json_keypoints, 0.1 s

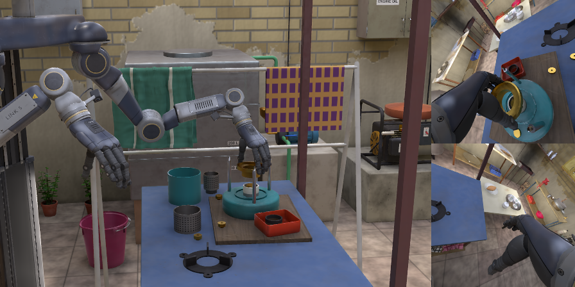R 462 -203 331, 0 0 -100, 100 0 0, 96, tips 15 -12 123, 21 106 124, 4 106 125, -13 107 122, -28 104 102. L 505 491 173, -2 2 -100, -90 44 2, 94, tips 15 10 124, 21 -99 126, 4 -98 126, -12 -95 122, -28 -95 107. Base. Camera 1268 -1162 735, -46 85 -26, 88 48 -1
{"right": {"points": [462.7, -203.4, 451.4, 404.5, -203.4, 331.6, 520.5, -203.4, 331.3], "thumb": [14.9, -12.0, 123.1], "index": [21.1, 105.6, 124.2], "middle": [3.9, 106.3, 125.3], "ring": [-12.5, 106.7, 121.6], "little": [-28.2, 104.4, 102.2]}, "left": {"points": [507.0, 489.1, 293.1, 453.9, 516.0, 174.3, 556.3, 466.2, 171.9], "thumb": [14.6, 10.0, 123.7], "index": [20.7, -99.2, 125.9], "middle": [4.3, -98.5, 125.6], "ring": [-12.3, -95.0, 122.0], "little": [-27.9, -94.5, 107.2]}, "base": [0.0, 0.0, 0.000]}

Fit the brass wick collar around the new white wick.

{"right": {"points": [462.9, -203.6, 451.3, 404.7, -203.6, 331.4, 520.7, -203.6, 331.2]}, "left": {"points": [505.6, 488.4, 267.2, 459.5, 512.6, 148.2, 548.8, 469.2, 146.3], "thumb": [14.5, -3.9, 126.7], "index": [20.6, -93.2, 127.4], "middle": [4.7, -90.0, 125.9], "ring": [-11.8, -94.1, 122.3], "little": [-28.2, -96.2, 107.1]}}
